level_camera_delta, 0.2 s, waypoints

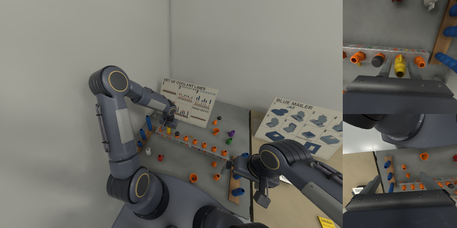R 259 488 101, 0 100 0, -92 0 40, 110. L -17 658 430, 0 100 1, -91 -1 40, 45. Base. Camera 742, 0 75 66, 100 0 0

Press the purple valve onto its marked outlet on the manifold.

R500500500500500500500 L500500500 B500500500
